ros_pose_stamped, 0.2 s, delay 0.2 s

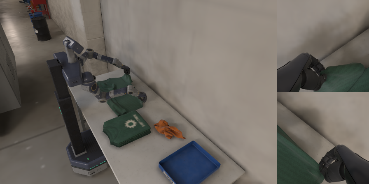R 565 -264 60, 11 0 -99, 99 -1 11, 0, tips 16 50 120, 19 61 126, 4 55 124, -12 52 121, -27 54 109. L 654 216 96, 9 0 -100, -99 -4 -9, 0, tips 16 -47 121, 19 -62 125, 4 -57 124, -12 -55 122, -28 -57 110. Base. Camera -219 -1504 1231, 41 69 -59, 86 -52 -1
right_pose: {position: {x: 0.5651, y: -0.2644, z: 0.0598}, orientation: {x: 0.708, y: 0.704, z: 0.041, w: 0.040}}
right_gripper: {position: 0.0000}
right_thumb: {thumb_x: 0.0164, thumb_y: 0.0496, thumb_z: 0.1198}
right_index: {index_x: 0.0191, index_y: 0.0609, index_z: 0.1260}
right_middle: {middle_x: 0.0042, middle_y: 0.0549, middle_z: 0.1243}
right_ring: {ring_x: -0.0121, ring_y: 0.0516, ring_z: 0.1214}
right_little: {little_x: -0.0272, little_y: 0.0535, little_z: 0.1095}
left_pose: {position: {x: 0.6541, y: 0.2162, z: 0.0964}, orientation: {x: -0.720, y: 0.692, z: -0.033, w: 0.035}}
left_gripper: {position: 0.0000}
left_thumb: {thumb_x: 0.0157, thumb_y: -0.0472, thumb_z: 0.1210}
left_index: {index_x: 0.0191, index_y: -0.0618, index_z: 0.1255}
left_middle: {middle_x: 0.0044, middle_y: -0.0568, middle_z: 0.1243}
left_ring: {ring_x: -0.0124, ring_y: -0.0546, ring_z: 0.1215}
left_little: {little_x: -0.0277, little_y: -0.0566, little_z: 0.1095}
base: {forward: 0.0000, left: 0.0000, turn_left: 0.000}

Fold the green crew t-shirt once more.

right_pose: {position: {x: 0.5560, y: -0.2642, z: 0.0656}, orientation: {x: 0.707, y: 0.703, z: 0.053, w: 0.051}}
right_thumb: {thumb_x: 0.0193, thumb_y: 0.0704, thumb_z: 0.1078}
right_index: {index_x: 0.0195, index_y: 0.0394, index_z: 0.1173}
right_middle: {middle_x: 0.0047, middle_y: 0.0483, middle_z: 0.1212}
right_ring: {ring_x: -0.0121, ring_y: 0.0515, ring_z: 0.1214}
right_little: {little_x: -0.0271, little_y: 0.0535, little_z: 0.1095}
left_pose: {position: {x: 0.6253, y: 0.2165, z: 0.1188}, orientation: {x: -0.717, y: 0.694, z: -0.043, w: 0.047}}
left_gripper: {position: 0.0004}
left_thumb: {thumb_x: 0.0196, thumb_y: -0.0709, thumb_z: 0.1079}
left_index: {index_x: 0.0195, index_y: -0.0411, index_z: 0.1174}
left_middle: {middle_x: 0.0050, middle_y: -0.0500, middle_z: 0.1212}
left_ring: {ring_x: -0.0124, ring_y: -0.0536, ring_z: 0.1215}
left_little: {little_x: -0.0277, little_y: -0.0556, little_z: 0.1095}
base: {forward: 0.0001, left: 0.0000, turn_left: 0.000}
